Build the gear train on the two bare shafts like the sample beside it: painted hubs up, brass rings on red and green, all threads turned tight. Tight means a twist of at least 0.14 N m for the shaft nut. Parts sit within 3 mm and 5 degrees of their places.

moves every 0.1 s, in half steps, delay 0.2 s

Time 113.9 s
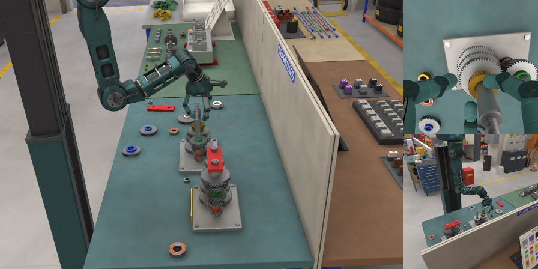C530 R494686619506600501447504415036t500472651i522513651m478513651e422645577

R477528575503506511500
R466554577497500511500m495503502
R462570578494492506500t500499500
R460572578498486501500
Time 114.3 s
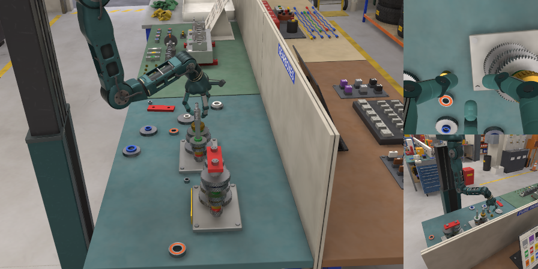C530 R489693633500600501445501417040t500471653i524514653m476514653e426644581

R467564561501486498500
R478550537502490499500
R488530517
R496512505
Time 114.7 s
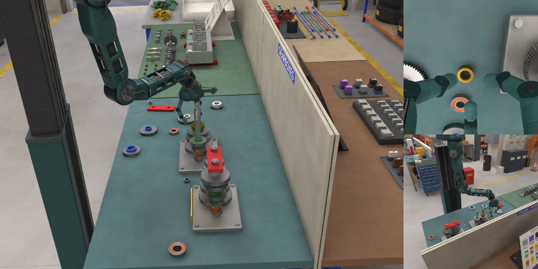C530 R483707647500600499453499412042t500471652i525514653m475515653e428644585

hold
R500500500
hold
R500510500
R500524500
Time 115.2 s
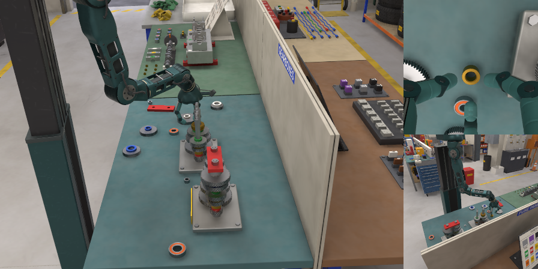C530 R482709648500600500453500412042t500471652i525514653m475515653e428644586

R500536500
R498542499
R498538499
R500528500501500498500
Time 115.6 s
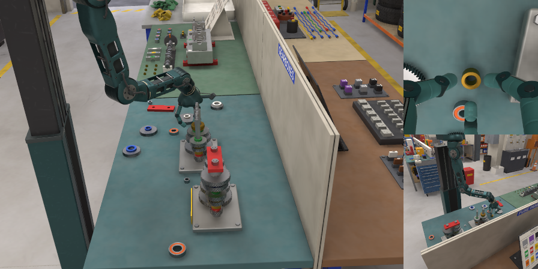C530 R482715648499600500453500412042t500471652i525514653m475515653e428643586

R500516500
R501506498
hold
R500500500i499499500m501500500
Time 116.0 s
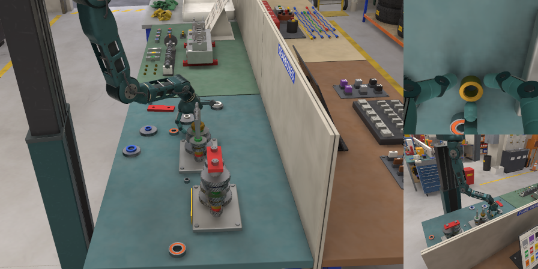C530 R482720648500600500453500412042t500471652i525514653m475515653e429643587

Rt500506500i494497500m506497500
Rt500512500i489494500m510494500
Rt500512500i490494500m511494500
Rt500502499i496498498m504498498
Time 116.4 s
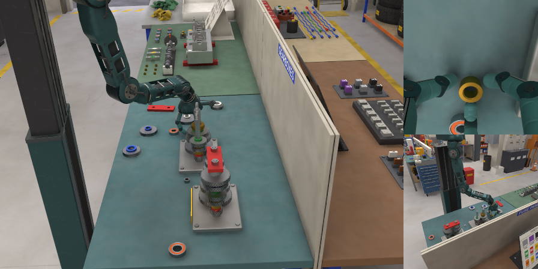C530 R482720647500600500453500412035t500474653i522513653m478513653e429643587

Rt500506496i489494493m511494493
Rt500512492i482490488m518490488
Rt500515492i480489488m520489488
Rt500514493i481489489m519489489
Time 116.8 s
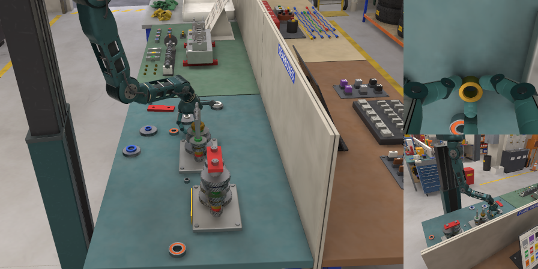C530 R482720647500600500453500412026t500478652i518511652m481511652e429643587

Rm518489490
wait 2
R504478495
R508454486500502500500
R517440463500506500500
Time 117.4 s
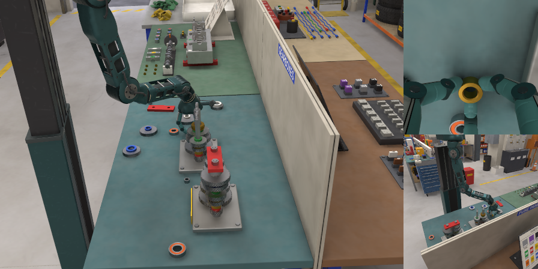C530 R482720647500600500453500412025t500479651i518510652m482511652e428643586

R528432442500508500500
R539424433500508500500
R548420433498508501500
R556422431498510501500
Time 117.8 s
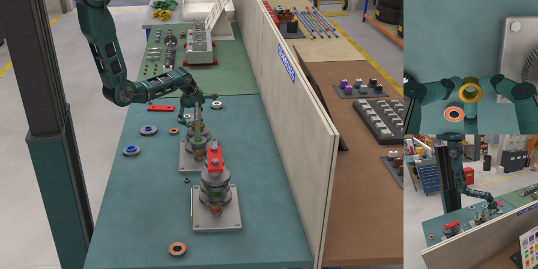C530 R487706638501600501449501414025t500479651i518510652m482511652e426644581

R559426430499510502500
R552420432500512500500
R540410437501514498500
R527404445498512499500
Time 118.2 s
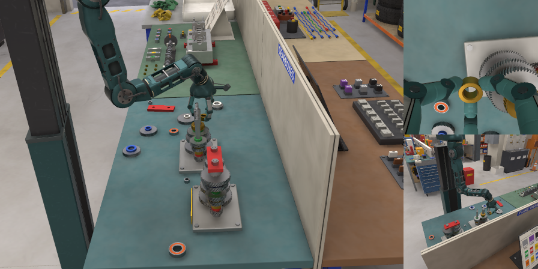C530 R498689623500600501443501418025t500479651i518510652m482511652e430644581

R515408450498510501500
R494424444498510501500
R472446433499508502500
R454464425499508502500
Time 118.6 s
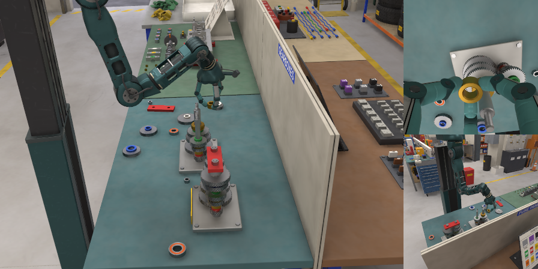C530 R503669611501600501436501423025t500479651i518510652m482511652e436643580

R444474422498508499500
R450488437
R467500459499502502500
R485506481499502502500
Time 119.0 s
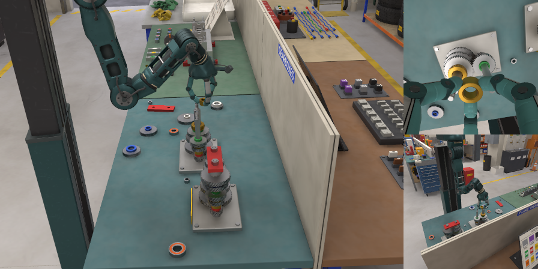C530 R493661594501600501431501427025t500479651i518510652m482511652e427644576

R497504497
hold
hold
R500516500
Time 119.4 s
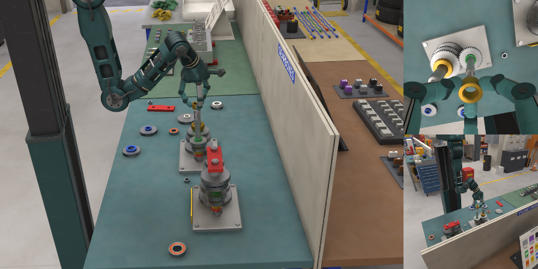C530 R490662591500600501431501428025t500479651i518510652m482511652e425644576

R500532500498500501500
R500540500
R500542500500500500500
R500542500
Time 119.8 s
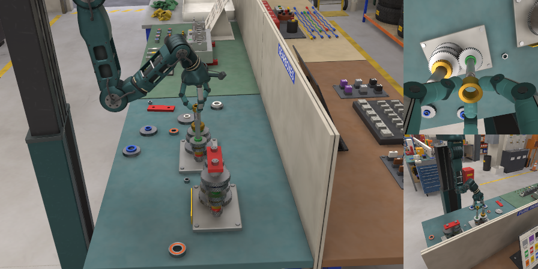C530 R490666591500600499431499428025t500479651i518510652m482511652e422645576

R498542499
R498550499
R501560498
R502562501
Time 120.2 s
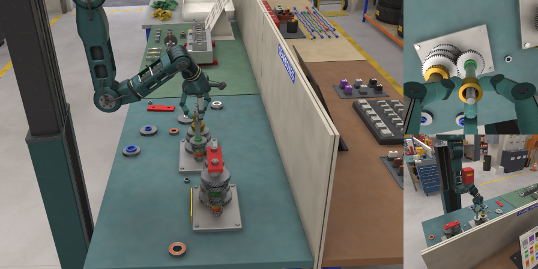C530 R490678591500600500431499428025t500479651i518510652m482511652e417645576

R500560500t500510496i486491493m514491493
R501546498t500503499i495497498m505497498
R501530498t500499500i501500500m499500500
R500516500t500499500
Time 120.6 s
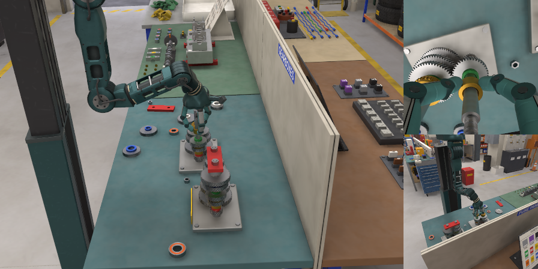C530 R490689591499600500431499428026t500479651i518510652m482511652e413645575

Rt500498500i501501500m499501500
Rt500498500i502501500m499501500
Rt500495500i505503500m496502500
Ri505503500m496502500
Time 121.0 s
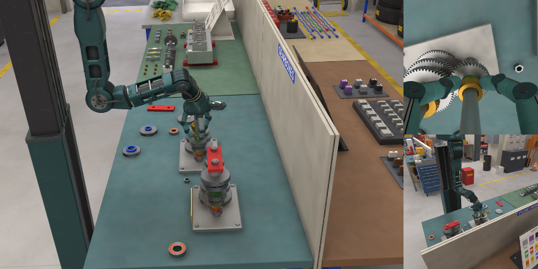C530 R490692591500600500431500428030t500476652i520511652m479512652e413645575

R500498500t500499500i502501500m498501500
R500482500t500495500i505503500m495503500
R500458500t500490500i509505500m491505500
R489434497502490499500t500484500i514508500m487508500
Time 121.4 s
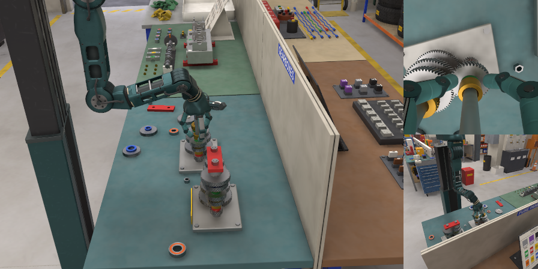C530 R490692591500600500431499428039t500472652i524514652m476514652e413645575

R471416491504478499500t500485500i514508500m486508500
R457424489502468499500
R448448493501458498500
R444482506500450500500t500498501
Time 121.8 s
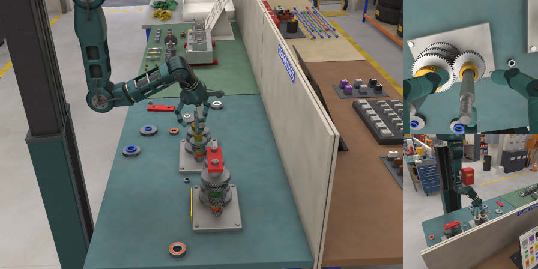C530 R486677590501600502439502421072t500455652i538522652m462522652e413645576

R443512522497446503500
R443530535497442503500
R443540543497438503500
R442542545497438503500
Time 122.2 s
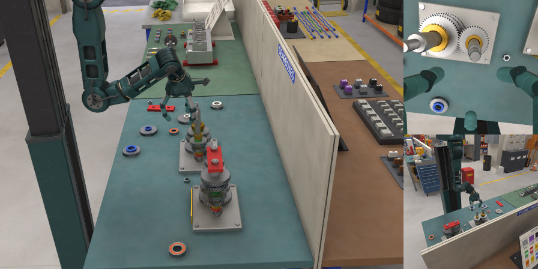C530 R472675593501600501479501402079t500452653i541524652m459524652e408644576

R443540543499438502500
R442538541499438502500
R442540541499438502500
R442540539499438504500
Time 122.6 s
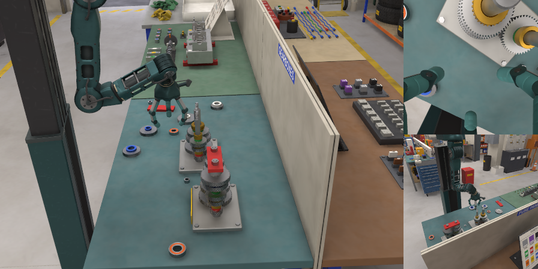C530 R461683602500600499521499402079t500452653i541524652m459524652e402643572

R442540539499438504500
R441540536499438504500
R440540534499440504500
R436540526501440502500
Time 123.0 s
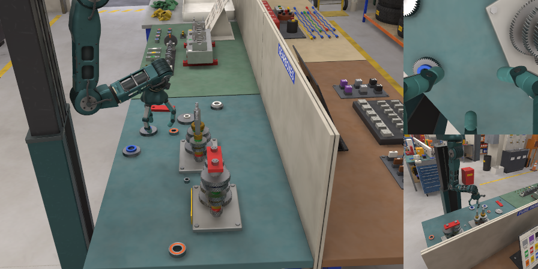C530 R448692610499600496564498423079t500452653i541524652m459524652e403643567

R432542517504438501500
R431542506504440501500
R434538497506444502500
R447536494506456502500
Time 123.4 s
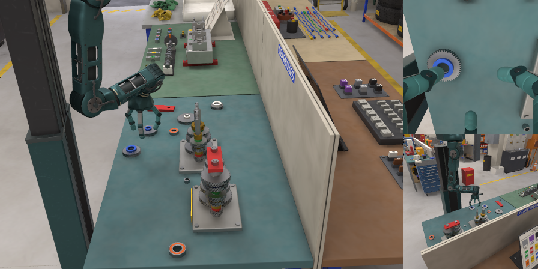C530 R434702615500600496592498460079t500452653i541524652m459524652e405643561

R464534493504470501500
R481524494501484502500
hold
R499500502502500501500
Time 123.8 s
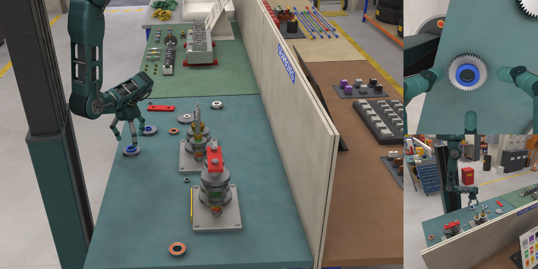C530 R423709614501600499599499489079t500452653i541524652m459524652e406642557

hold
R500500500
R502510501
R502524501
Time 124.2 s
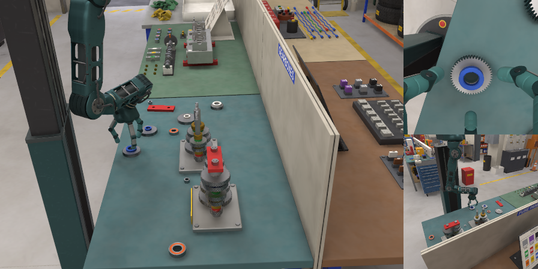C530 R423710614500600500600500490079t500452653i541524652m459524652e406642557

R502536501
R502542501
R500538500
R500528500
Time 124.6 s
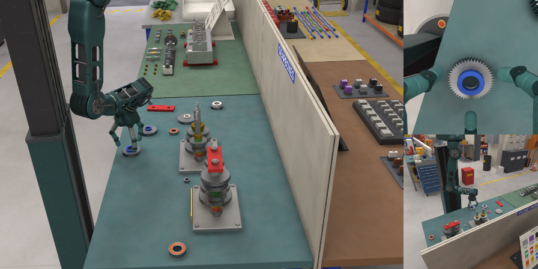C530 R423716614500600500599500490079t500452653i541524652m459524652e407642559

R500516500
hold
hold
Rt500501500i499500501m501500501
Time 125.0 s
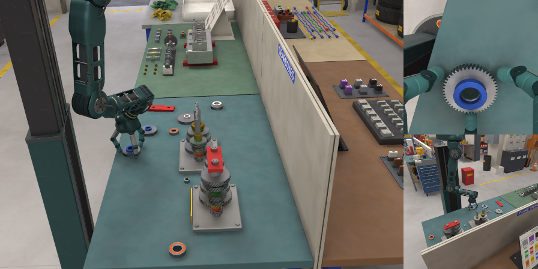C530 R423721614500600500599500490079t500452653i541524652m459524652e407643559

Rt500507499i494497500m506497500
Rt500512499i490494500m510494500
Rt500512500i490494500m510494500
Rt500501500i498499500m502499500
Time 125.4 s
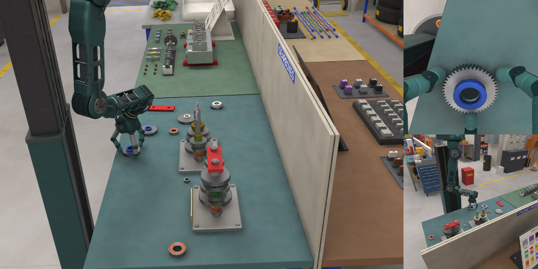C530 R423721614500600500599500490069t500458652i537521652m462522652e407643559

Rt500510497i487492496m514492496
Rt500521493i474485490m527485490
Rt500526491i469482486m532481486
hold
hold
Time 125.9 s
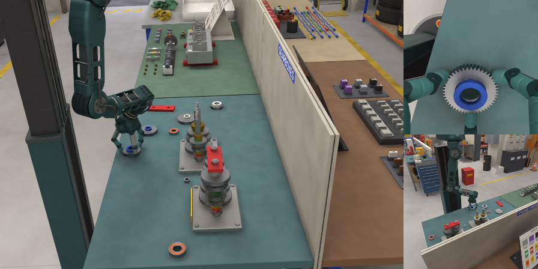C530 R423721614500600500599500490062t500461652i534519652m465520652e407643559

R506476502499506502500
R515452505499514502500
R534440512500530500500
R554436514500548500500
R567432514500558500500
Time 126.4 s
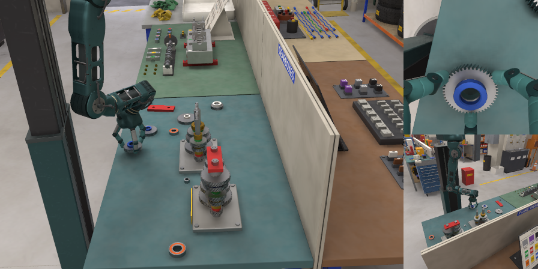C530 R427713615500600500598500478062t500461652i534519652m465520652e406642560

R570430511498562499500
R570430504499562498500
R567430499501562498500
R564432494500564500500
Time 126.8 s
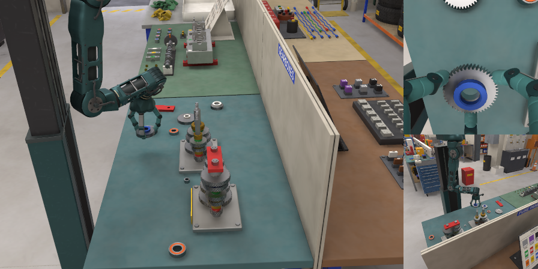C530 R442698618500600500577500437062t500461652i534519652m465520652e405643565

R565432493500564500500
R567432493499562498500
R567432491499562498500
R567432491500564500500
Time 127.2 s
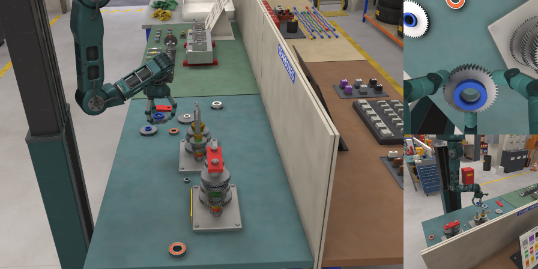C530 R457683616500600500539500408062t500461652i534519652m465520652e408644571

R568432489500564500500
R571430488498562499500
R571432486498562499500
R575448481500560500500
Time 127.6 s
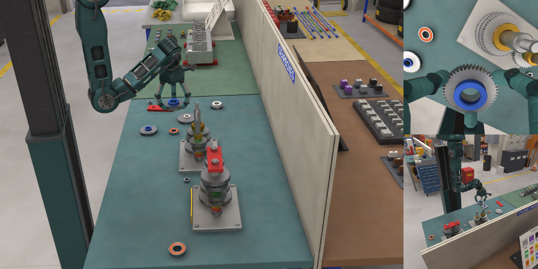C530 R472668614500600500492500400062t500461652i534519652m465520652e418645576

R573470478500556500500
R560490481498544499500t500525491m530481487
R542504486499528498500
R519506491501514498500
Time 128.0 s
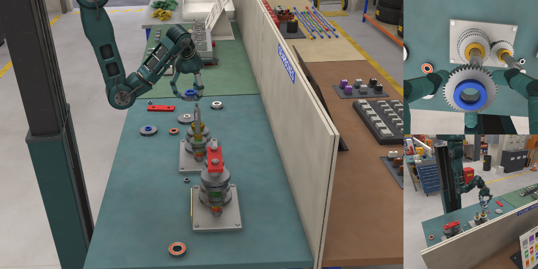C530 R488661610499600500452500412062t500461652i534519652m465520652e430644579

R505500497m530481487
R498498499m530481487
Ri471482487m530481487
Rm530481487
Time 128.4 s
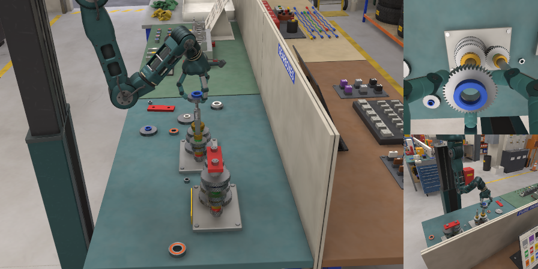C530 R490662609500600500447500415062t500461652i534519652m465520652e430644579

Ri471482487m530481487
R500506500i471482487m530481487
R498524499i471482487m530481487
R498538501i471482487m530481487
R498542501i471482487m530481487
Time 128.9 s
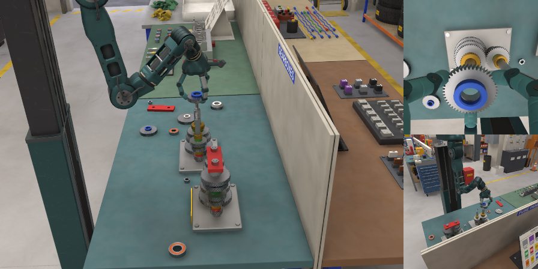C530 R490664609500600500447500415062t500461652i534519652m465520652e428644579

R498542499i471482487m530481487
R499544498i471482487m530481487
R500550500i471482487m530481487
R502560501i471482487m530481487
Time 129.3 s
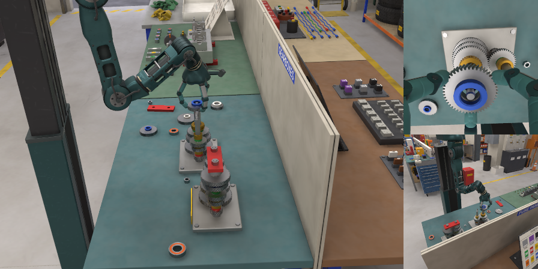C530 R490674609500600500447500415062t500461652i534519652m465520652e423645577

R502558501t500513496i484491495m516490495
R502544499t500499500i499500500m501500500
R502526499i501500500m499500500
R500508500t500499500i501501500m499500500
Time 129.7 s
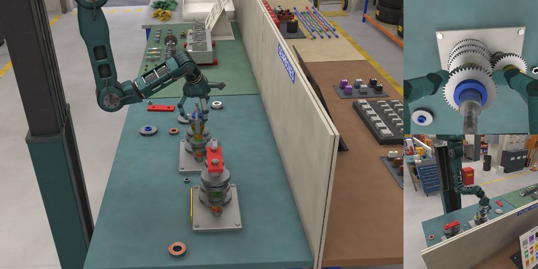C530 R490686609499600500447500415063t500460652i534520652m465520652e419645576

Rt500498500i502501500m499500500
Rt500497500i502501500m499501500
Rt500494500i506503500m496503500
hold
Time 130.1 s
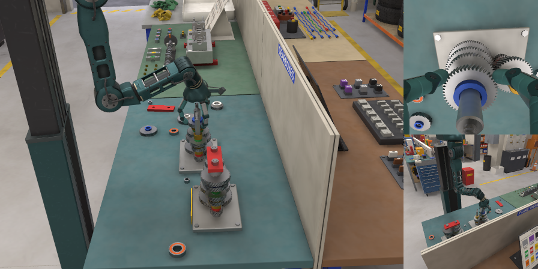C530 R490688609500600500447500415068t500458652i536521652m462522652e419645576

R500494500
R500474500t500497500i503502500m498501500
R502458507499500496500m498501500
R504460520500498487500
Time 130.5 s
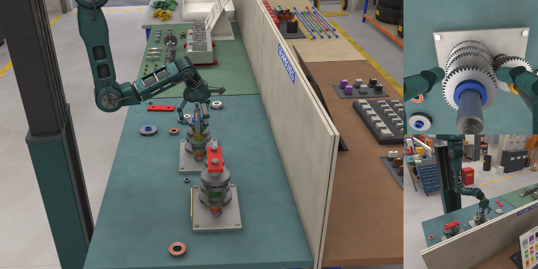C530 R490687609500600500447500415079t500453652i541524652m459524652e419645576

R505472537502496480500
R507492561508490473500
R500506575514486475500
R485512577516486490500
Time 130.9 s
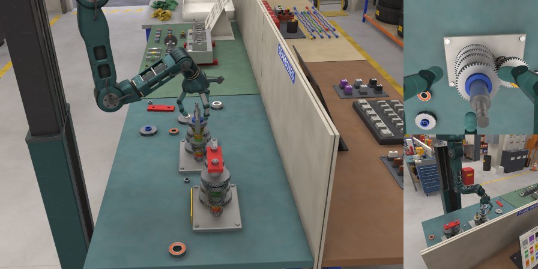C530 R492680615512599502450507414082t500451652i543525652m457525652e417645575

R465518573511488505500
R443530562499488510500
R423538554491488510500
R408540547488486511500
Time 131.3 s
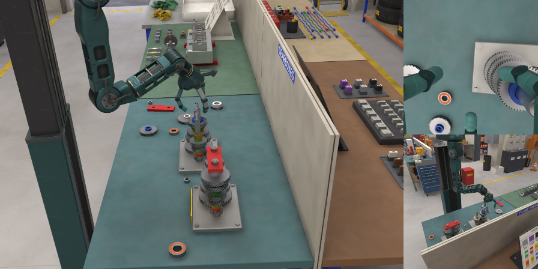C530 R487683632516598511459516410082t500451652i543525652m457525652e416645575

R405540544488482513500
R406542542490476514500
R408544541494472513500
R409548537497472510500
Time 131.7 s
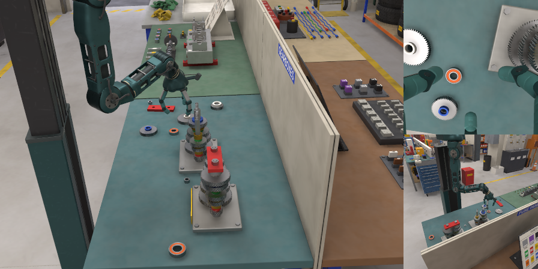C530 R466692642507600502470504405082t500451652i543525652m457525652e416645573

R410550535498474506500
R412546534499474504500
R422540529501478504500
R446534519501484502500
